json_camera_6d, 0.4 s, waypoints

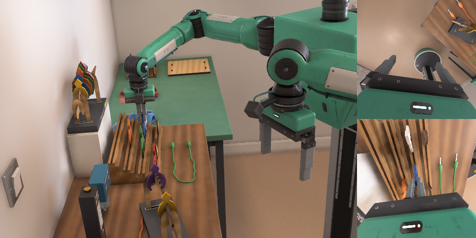R -138 -5 1718, 8 90 43, 100 -8 -1, 5. L 214 83 904, 7 90 44, -46 -36 81, 110. Camera 852, -7 -90 -43
{"right": {"position": [-0.138, -0.005, 1.718], "rotation": [-0.025, -0.427, 0.904, 0.997, -0.080, -0.011], "gripper": 0.005}, "left": {"position": [0.214, 0.083, 0.904], "rotation": [-0.883, 0.258, -0.393, -0.465, -0.358, 0.810], "gripper": 0.110}}

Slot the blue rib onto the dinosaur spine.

{"right": {"position": [-0.136, -0.063, 1.645], "rotation": [-0.160, -0.417, 0.895, 0.984, -0.135, 0.113], "gripper": 0.000}, "left": {"position": [0.214, 0.083, 0.904], "rotation": [-0.883, 0.258, -0.393, -0.465, -0.359, 0.809], "gripper": 0.110}}
